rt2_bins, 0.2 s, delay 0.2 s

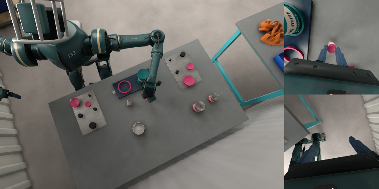R 281 -399 168, 0 0 -100, 0 -100 0, 110. L 332 467 77, 0 0 -100, 92 40 0, 28. Base. Camera 590 399 1146, -25 3 -97, 9 100 0

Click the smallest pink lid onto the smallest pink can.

0 128 128 128 128 128 128 0 132 102 143 128 128 127 255 128 128 128
